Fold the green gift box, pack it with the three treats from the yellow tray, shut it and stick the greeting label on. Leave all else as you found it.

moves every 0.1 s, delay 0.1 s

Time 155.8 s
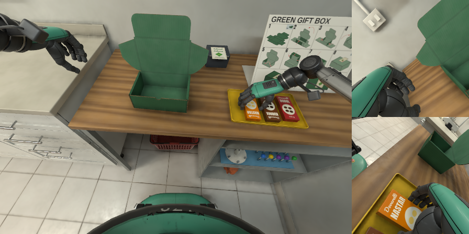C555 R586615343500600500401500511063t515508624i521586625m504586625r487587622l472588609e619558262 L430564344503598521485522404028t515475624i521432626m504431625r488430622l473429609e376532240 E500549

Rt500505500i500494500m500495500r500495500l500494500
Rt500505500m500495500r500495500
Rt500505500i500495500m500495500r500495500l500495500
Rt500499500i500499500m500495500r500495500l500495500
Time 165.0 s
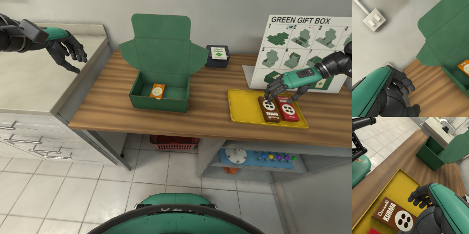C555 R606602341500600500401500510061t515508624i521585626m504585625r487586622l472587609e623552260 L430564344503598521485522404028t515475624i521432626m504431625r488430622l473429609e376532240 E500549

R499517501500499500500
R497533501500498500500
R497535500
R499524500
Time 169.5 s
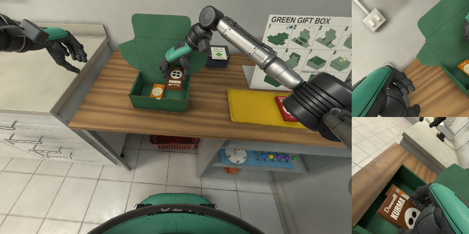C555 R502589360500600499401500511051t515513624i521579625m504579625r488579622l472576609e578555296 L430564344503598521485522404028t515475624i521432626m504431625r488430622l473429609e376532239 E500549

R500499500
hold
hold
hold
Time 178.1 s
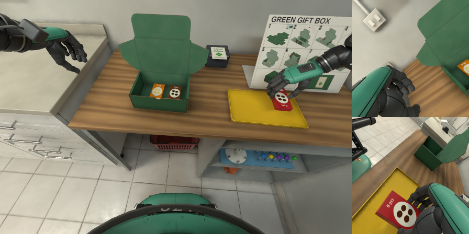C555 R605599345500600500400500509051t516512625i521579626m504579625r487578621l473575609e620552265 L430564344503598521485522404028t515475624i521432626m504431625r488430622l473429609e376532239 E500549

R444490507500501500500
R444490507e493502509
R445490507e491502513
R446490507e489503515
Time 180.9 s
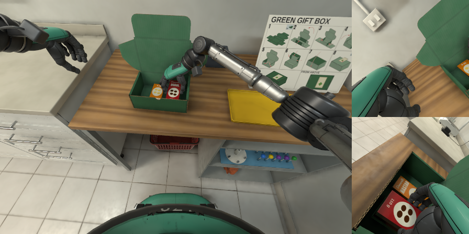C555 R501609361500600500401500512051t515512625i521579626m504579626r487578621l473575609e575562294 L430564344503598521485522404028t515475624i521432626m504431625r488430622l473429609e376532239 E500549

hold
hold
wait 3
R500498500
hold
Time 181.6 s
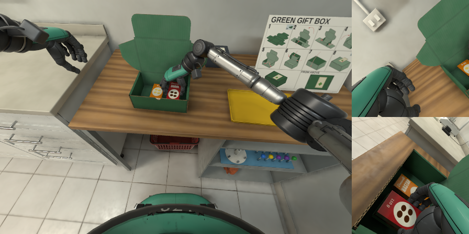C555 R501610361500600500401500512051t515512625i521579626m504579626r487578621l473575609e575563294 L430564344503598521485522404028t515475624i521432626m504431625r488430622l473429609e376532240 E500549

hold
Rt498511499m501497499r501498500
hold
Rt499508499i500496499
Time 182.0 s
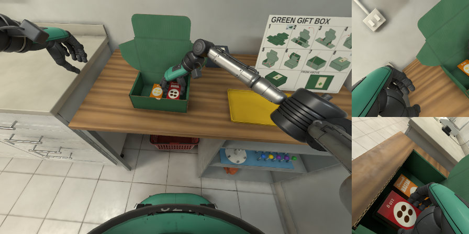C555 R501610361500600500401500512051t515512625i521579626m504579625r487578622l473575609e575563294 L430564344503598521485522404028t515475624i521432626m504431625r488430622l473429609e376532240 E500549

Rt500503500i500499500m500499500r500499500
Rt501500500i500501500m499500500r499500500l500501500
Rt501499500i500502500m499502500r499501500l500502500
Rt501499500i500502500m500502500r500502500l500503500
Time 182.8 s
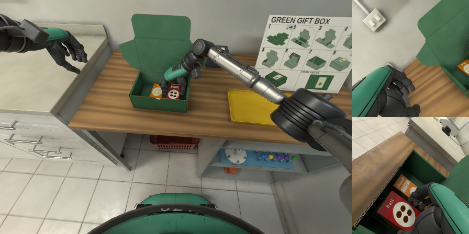C555 R501610361500600500401500512061t515507625i521584626m504584625r487584622l473582610e575563294 L430564344503598521485522404028t515475624i521432626m504431625r488430622l473429609e376532240 E500549

hold
R501496500
R500477499
R500457498t500503500i500498500m500497500r501497500l500499500e508483506 L501499501
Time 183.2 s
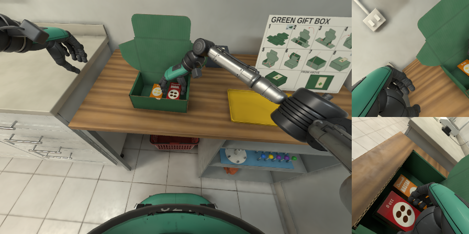C555 R502608361500600500401500512064t515507625i521586626m504586625r487586622l473588609e575563294 L430564344503598521485522404028t515475624i521432626m504431625r488430622l473429609e376532240 E500549

R501452496501500500500t500509500i500492500m500492500r501492500l500494500e510481506 L503495505
R503461495502500500500t500512500i500488500m500488500r500488500l500490500e510485503 L507490511
R506476495503500500500t500511500i500488500m500488500r500488500l500490499 L514481522501499500500
R509489495505501499500t500510500i500489500m500489500r500493500l500491499 L519474532
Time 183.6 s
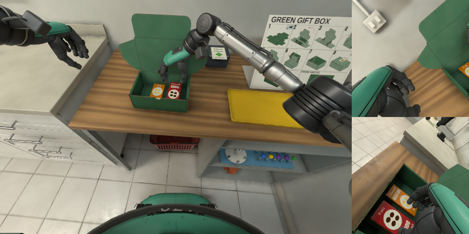C555 R502590359500600503401500512045t515516625i521576626m504577625r487576622l473580610e579557296 L432561347504598521485522404028t515475624i521432626m504431625r488430622l473429609e377533243 E500549

R510498493506501499500t500508500i500494500m500495500r500495500l500497500 L523470538501499500500
R510501493506500499500t500503500i500497500m500496500r500496500l500495500 L524468540501499500500
R511501492506500499500i500498500m500499500 L524467539501499500500
R510501492507501499500t500504499i500496499m500497499 L524467538501499500500
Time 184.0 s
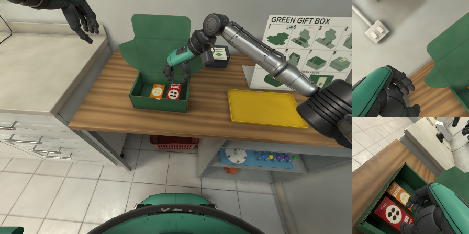C555 R506589357502599511401500512029t516524625i521568626m504569626r488569622l473572609e586557293 L442549363504597522486522403028t515475624i521432626m504431625r488430622l473429609e383535263 E500549

R510501492507501499500t499502500i499500500m500499500 L525469536502498500500e529488539
R510501492506500499500i500501500 L527473533
R510501493506500499500m500501500 L530480527
R509501493506500500500 L533487519
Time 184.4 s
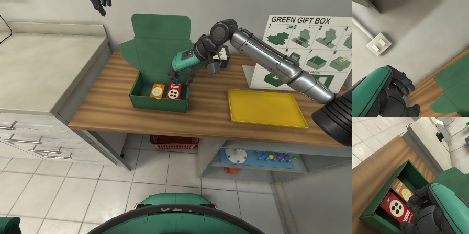C555 R511590354503598521401501513026t515526625i521567625m504567625r488568622l473570609e593558289 L453537378503597523488523403028t515475624i521432626m504431625r488430622l473429609e396530281 E500549

R509501493506500500500 L537495511
R508501492505501499500 L540500505
R508502492505501499500 L542504501
R508502493506500499500 L543505500e522497513
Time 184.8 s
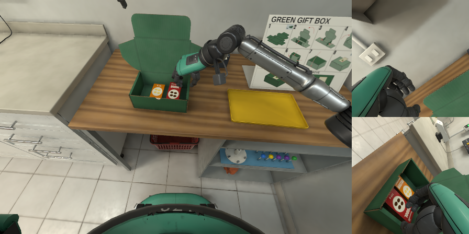C555 R514590351504596529401500514027t515526625i521568625m504568625r488568622l473570609e599559285 L469535382503597523488523403028t515475624i521432626m504431625r488430622l473429609e408528290 E500549

R509502493506500499500 L543506500e524496513
R508501493505501499500 L540505500e524497512
R505500496 L526503500
hold
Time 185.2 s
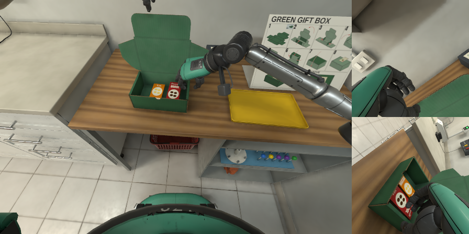C555 R518591349506593537401500515027t515526625i521568625m504568625r488568622l473570609e604559281 L487537382503597523488524404028t515475624i521432626m504431625r488430622l473429609e418526296 E500549

R499500500
hold
hold
hold
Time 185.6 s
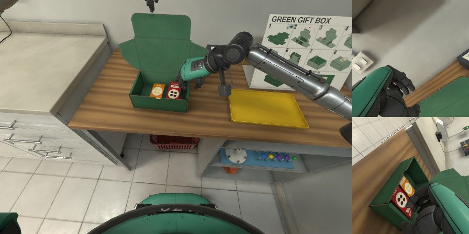C555 R518591349506593537401500515027t515526625i521568625m504568625r488568622l473570609e605559280 L487537382503597524488524404028t515475624i521432626m504431625r488430622l473429609e420526296 E500549

L501499500
L501499500
R500500500
hold
hold
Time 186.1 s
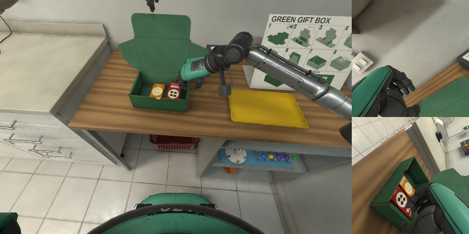C555 R518591349506593537401500515027t515526625i521568625m504568625r488568622l473570609e605559280 L488537382503597524488524404028t515475624i521432626m504431625r488430622l473429609e420526297 E500549

R500509499 L500509499t500499500i500501500m500502500r500504500l500504500
R499517498 L499518499t500492498i500505499m500502499
R498521498 L499523500t500498500i500503500m500502500r500502500l500502500
R498520499 L499522500t500496499i500503499r500502500l500501500
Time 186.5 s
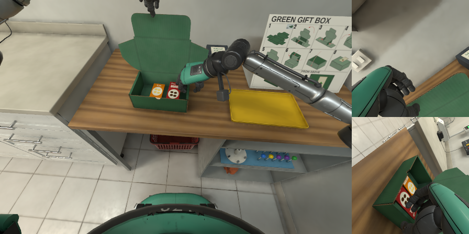C555 R518596348506593537401500515027t515526625i521568625m504568625r488568622l473570609e605561279 L487542382503597524488524404022t515471624i521435625m504432625r488434622l472432609e419528296 E500549

R498521499 L499523500t501488497i500506498m501504499r500501500
R498520499 L500521500t500501500i500501500m501500500
R499513499 L500513500t500495499i500503500m500502500
Lt499507502i500497501
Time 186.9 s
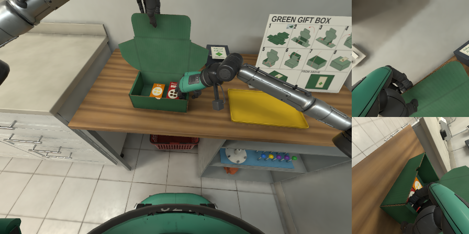C555 R517604348506593537401501515027t515526625i521568625m504568625r488568622l473570609e604564278 L487551382503597524488524404015t515466623i521438624m504434625r488435622l472433609e417533296 E500549

Lt500499500i500499500m500501500
Rt500504500i500497500m500498500r500497500l500498500 Lt500503502i500500501m500502501r500503500l500503500
Rt500506500i500495500m500495500r500495500l500495500 Lt500498501i500503500m500504500r500505500l500505500
Rt500506500i500495500r500495500 Li500504500m500505500r500505500l500506500
Rt500506500i500495500m500495500r500495500l500495500 Lt500496500i500505500m500506500r500505500l500506500
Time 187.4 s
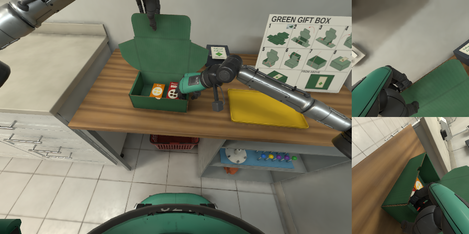C555 R517604348506593537401500515021t515529625i521565625m504566625r488566622l473568609e604564278 L487552382503597524488524404015t515468624i521438625m504437626r488437622l472435609e417534296 E500549

Rt500505500i500495500m500495500r500495500l500495500 Lt500496500m500505500r500505500l500506500
Rt500505500i500494500m500495500r500494500l500495500 Lt500496500i500504500m500505500r500505500l500506500
Rt500505500i500500499m500501500r500500499l500495500 Lt500496500i500505500m500506500r500505500l500506500
Rt500505500i500502500m500502500l500495500 Lt500495500i500505500m500505500r500505500
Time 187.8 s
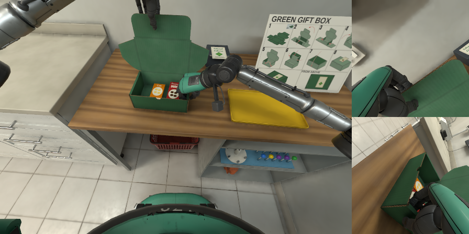C555 R517604348506593537401500515009t515536625i521560626m504560625r488560622l472562609e604564278 L487552382503597524488524404005t515464624i521443625m504444625r488444622l472443610e417534296 E500549

Rt501507497i499494498m500497499r500498499l500494500 Lt500500499i500505500m500504500r500504500l501500499
Rt502520491i499486496m500492498r500498499l500496500 Lt501486495i500506497m500503498r500505500l501503499
Rt504532483i499479492m501489496r500496499 Lt503472487i499512494m500506496r500504498
Rt505535481i499480492m501490496r501496499l501498499 Lt505462480i499516491m501508495r501506497l500502500
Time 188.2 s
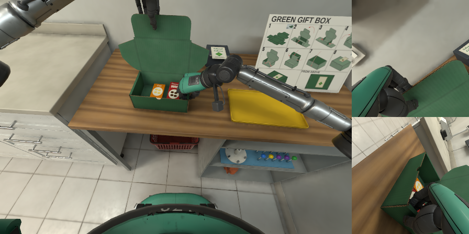C555 R517605348506593537401500515005t515538624i521558625m504559625r487560621l472556609e604564278 L487552382503597524488524404000t515463624i521449625m504448626r487448622l472445609e417534296 E500549

Lt505464481m501508495r501507497l501503499
Li500516492m501509495r501506497
Rr500496498 Lr501507497
Ll501503499
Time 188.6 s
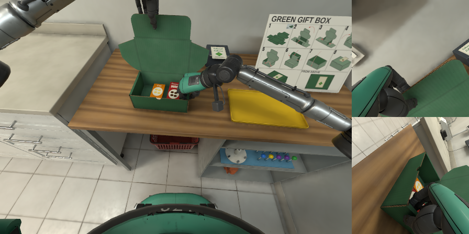C555 R517604348506593537401500515003t515539624i522558626m505559625r488559621l472554609e604564278 L487552382503597523488524404000t514461624i517449624m504448625r487448622l472446609e417534295 E500549

Ll500503499
hold
hold
R499499499
L499499500
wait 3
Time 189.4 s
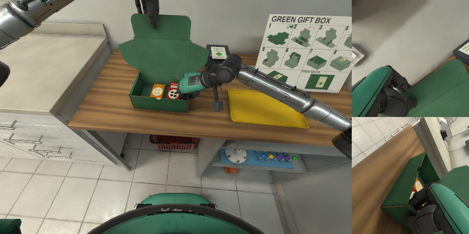C555 R517604348506593537401500515003t515539624i522557625m505559625r488559621l472554609e604564278 L487552382503597523487524404000t515461624i519449624m504449625r487448622l471446609e417534295 E500549

R499501499 L499500495509499499500
R499502499 L498501491517500498500m500508496r502508496e477509487
R500503499500500500500 L498502489520500497500
R500504499 L499503490520500497500
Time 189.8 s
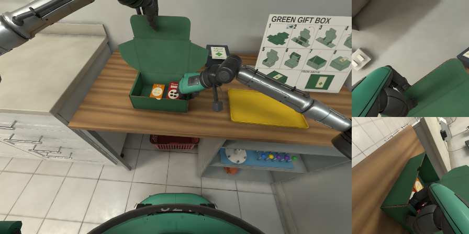C555 R517605348506593537401500515003t515539624i522557625m505559625r488559621l472555609e604564278 L487552381505592538487538409000t515461624i519449624m504449625r487448622l471446609e412536293 E500549

R500505499 L500504490519501497500
L500505491519501497500
L499506491520501496500
L499506491520501496500
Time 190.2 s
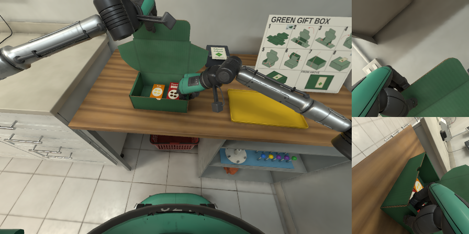C555 R517605348505592538401500515003t515539624i522557625m505558625r487559621l472555609e604565278 L486553378509578562487563423000t515461624i519448624m503448625r488448622l471445610e404542287 E500549

L499508492520501496500e491520487
L500509492519501496500
L499512490518502496500
Rt505533482i498480491m500490495l502500500 L499514489516502496500t504466483r501507496
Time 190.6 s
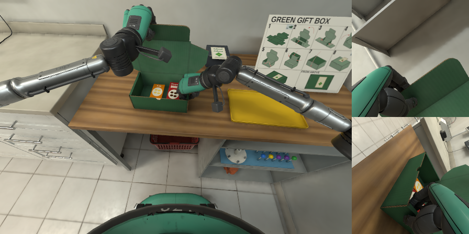C555 R517605348505592538401500515003t515539624i522557625m505558625r487559621l472555609e604565278 L486554374514557581489582444000t515460624i519448625m503448625r488449622l471445610e400550281 E500549

L499518490511501496500
L500522491506500497500t503474489i501514494m501506497r501506497l500503499
L500526495t501492497i501505498m500503499r501502499l500501500
L501527498t500501500i499500500m500501500r500500501l500498500
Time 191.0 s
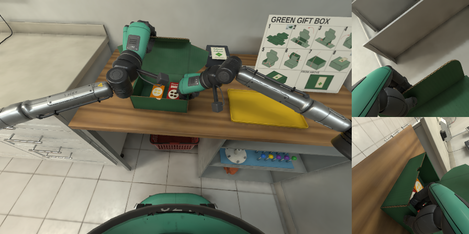C555 R517605348506593538401500515003t515539624i521557625m504558625r487559621l473555609e604565278 L485559369518543588491590458000t515459624i521447625m504447625r487448621l471447609e398558276 E500549

L501524496t500502500i498499500m500499500r500499501l500496501
L499519493497500500500t500499500i499500500m500501500r500500501l500498500e498502496
L499517492t500499499i500501499m500502499r500501499l500498500e497500496
Rl500501500 L499518494496500500500t500500499i499500499m500501498r500498499l500496500
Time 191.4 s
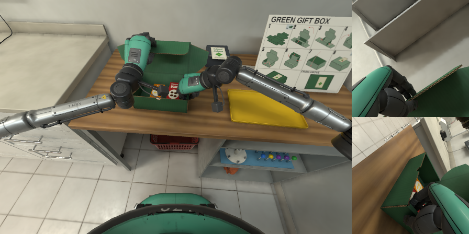C555 R517605348505593538401500515003t515539624i521557625m504558625r487559621l473555609e604565278 L485565366518543588491590458008t514465625i519443626m503442627r487445623l471444609e397561274 E500549

L499522497t501506499i500492499m501492499r500487500l500492500
L499523500496500500500t501500499i501498499m501501497r501494499l500494500
L500521502496500500500t501505499i501495498m502499496r501493498l500493500
L500518503495500500500t500511499i502490498m502498496r501493498l500491500
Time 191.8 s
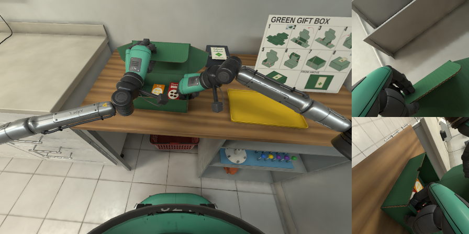C555 R517605348505593537401500515003t515539624i521557625m504558625r487559621l472556609e604565278 L484571364518545588490589456021t515469624i520436625m503430627r487435623l472437609e397562272 E500549

L500519504t500512499i502489498m502499496r500493499l500491500
L500516505496499501500t500506500i501494501m502500498r500496500l501493500
L500511504t500500501i500501502m501503499
Lt500497501m500504500
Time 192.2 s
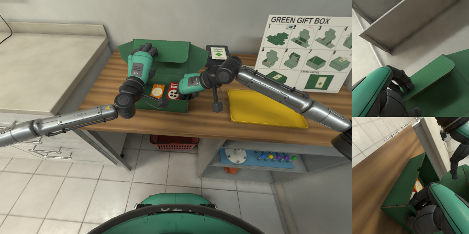C555 R517605348505593537401500515003t515539624i521557625m504558625r487559621l472556609e604565278 L485577364517548586490587453039t515480623i521426624m505425623r488428621l472427609e397564272 E500549

L499504502498500500500m500505500
Rt506533483l500499500
Li500502500m499505501
Rt505525489i499485494m500493497r501497499 L499501501t500498500i500503500m499501501r500502500l500502500
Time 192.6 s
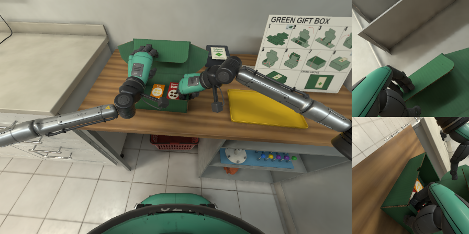C555 R517605348505593537401500515003t515539624i521557625m504558625r487559621l472556609e604565278 L485577364518549585490587452034t515477624i521429626m505427624r488428621l473426609e397564272 E500549

R500502500t501509497i500495498m500497499r500499500l500501500 L498489492m499503501
R500498499t500499500i500501500m500501500r500501500 L496475481t500497499i500502499m499500500e488486495
R500493499500501500500i500501500r500502500l500502500 L494469472497500500500t500492499i500504499m500502500
R501487500500502501500t500499500i500502500m500502500r500502500l500503500 L490471470495500500500t500493499r500505500l500505500
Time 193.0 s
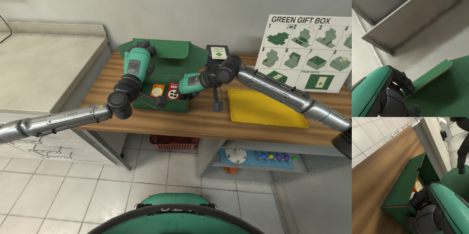C555 R517604347506593537401500515007t515537624i521559626m504560625r488560621l472556609e604564278 L484570358518550585490587451030t515475624i521431625m504428625r488430621l473428609e395561270 E500549

R503480500499506504500t500499500i500502500m500502500r500503500l500503500 L479472480491501498500
R506478500497510507500t500494500i500505500m500506500r500506500l500507500 L467473493487502496500t500505501i500497501m500502500r500499500l500499500
R509477501496513509500t500488500i500509500m500510500r500510500l501510500 L461475503485503495500
R512477502495515509500t500490500m500508500r500507500l500510500e512492493 L461479508485503494500
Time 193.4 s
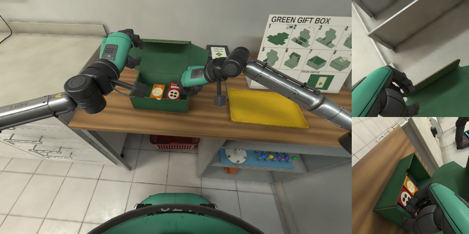C555 R518596348503594534403494525015t515533624i521563626m504564625r488565621l472562609e606563277 L473559352521561576492579439025t515472624i521433625m504430625r488433621l473430609e385550262 E500549

R513478503495516510500m500503500r500503501l500507500 L467485510487503494500
R514479504495516510500i500501500 L474490510489502495500
R515480505495516510500r500499500 L479495510491501497500
R516481505495516510500 L483498510491501497500
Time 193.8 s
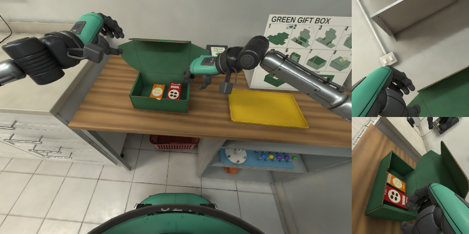C555 R523587349496596527414483547029t514525624i521569626m504569625r488570622l472571609e611560274 L461554355529572563495567426029t515475624i521431626m504431625r488430622l473428609e379540252 E500549

R516482505495516510500 L484499510491502497500
R517482505495516510500 L484499510492502497500
R516481505496516510500 L484500510492501497500
R516481505496516510500 L484500510492501497500
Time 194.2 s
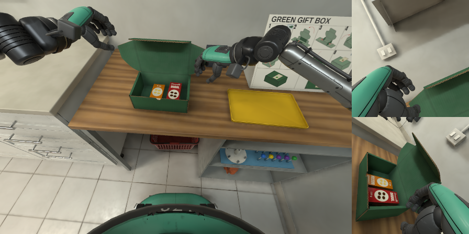C555 R530579351487597522431475568029t514525624i521569626m504569625r488569621l472571609e614558270 L454554359534578553495557418029t515475624i521431626m504431625r488430622l473428609e378537250 E500549

R516482505495516510500 L485499510492501497500
R515482505495517510500 L485499510492501497500
R513483507495516510500 L487501511492502498500
R510485510495516510500 L490503513492502498500e503496510
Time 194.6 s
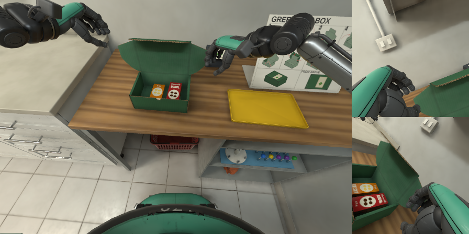C555 R536571353477595520453471584029t514525624i521569626m504569625r488569621l472571609e617556267 L447554363538582542496547412029t515475624i521431626m504431625r488430622l473428609e379536251 E500549

R505488513495516510500 L494505516491501497500
R502489516495516510500 L496506518491501497500
R500491518495515509500 L498509519491502497500
R497492518496515509500 L499509520492501497500
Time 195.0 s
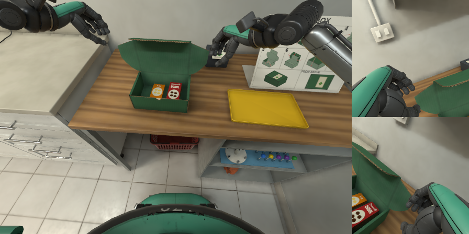C555 R538566358467593519478473594029t514525624i521569626m504569625r488569621l472571609e616557268 L445556370542585530495536407029t515475624i521431626m504431625r488430622l473428609e381535257 E500549

R497492519496516509500 L500509520492501497500
R497492519496516510500 L500509520492501497500
R497492518496516510500e487501514 L500509520492501497500
R497493517496515509500 L500509519493501498500
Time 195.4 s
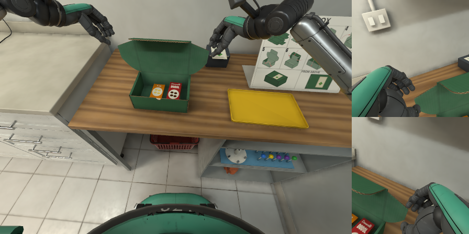C555 R537562367459589522504478597029t514525624i521569626m504569625r488569621l472571609e611559274 L446560378547586519495524403029t515475624i521431626m504431625r488430622l473428609e385536267 E500549

R498495511497509505500 L500505511495501499500
L500502503
hold
R500499498501500500500
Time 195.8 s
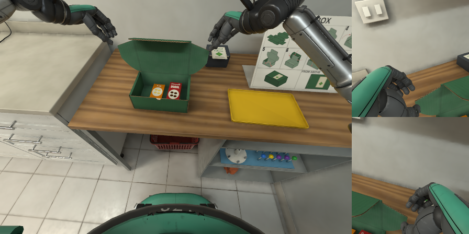C555 R536561370456587523516482597029t514525624i521569626m504569625r488569621l472571609e607559278 L446562381548587513494518402029t515475624i521431626m504431625r488430622l473428609e389537272 E500549

hold
hold
hold
hold
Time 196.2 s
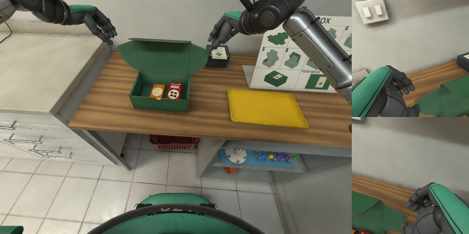C555 R536561370456586524516481597029t514525624i521569626m504569625r488569621l472571609e607559278 L446562381548587513494518402029t515475624i521431626m504431625r488430622l473428609e389537272 E500549

R496509506496499500500t501501500i500498500m500498500r500496500l501497500 L506508503497499500500t500496500i500504500m500504500r500504500l500504500
R491518512493498501500t501505499i500496499 L512518506494499500500t500495499i500504499m500501500
R487524512t500502500i500497500m500498500r500499500l500498500 L515525507495499500500t500498500i500503500m500501500r500502500l500501500
R488523508t500502500i500498500r500499500l500499500 L513524505t500498499i500503499m500501500r500501500l500502500
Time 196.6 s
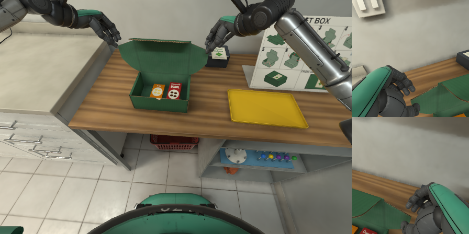C555 R533566373455587518515488598024t515527624i521566625m504567625r488566621l473568609e604560281 L449567383548587509495513401023t515471624i521435625m504433625r488434622l473432609e391538275 E500549

R492515502t501508498i500496499m500498499 L508514501t500492498i500505499m500503499r500501500
Rt501500500i500499500m500499500 Lt500501500i500501500m500499500
Rt500505499i500496499m500498499 Lt500496500i500502500m500501500
Rt499497502i500500501m500499501r500499500l500498500 Lt500503502i500500501m500501501r500502500l500503500
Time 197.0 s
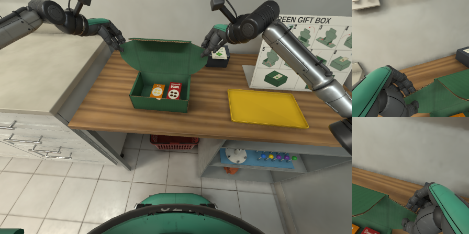C555 R531571374455587518515488598018t516531623i521563625m504566625r488566621l472568609e602562281 L452572383548587508495512401018t515469623i521437625m504434625r488435621l473433609e393540277 E500549

Rt499501501i500497500m500496500r500496500l500496500 Lt500498501i500504500m500504500r500505500l500505500
Rt500502501i500497501r500496500l500496500 Lt500497500i500504500m500505500l500505500
Rt500505500i500495500m500495500r500496500l500496500 L500500500t500495500i500505500m500505500r500505500l500506500
Rt500505500i500495500m500496500r500496500l500496500 Lt500495500i500505500m500504500r500505500l500506500
